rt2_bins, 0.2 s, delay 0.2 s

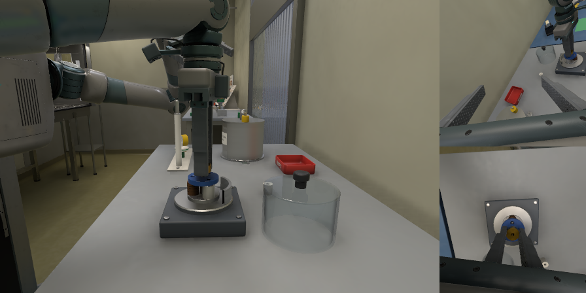R 681 -91 950, 0 0 -100, -10 99 0, 26. L 600 262 1172, 81 -38 -44, -56 -74 -37, 128. Base. Camera 822 -513 1088, -25 94 -22, 97 25 0

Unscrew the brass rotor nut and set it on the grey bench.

0 129 128 128 128 128 154 254 128 128 128 128 128 128 0 128 128 128
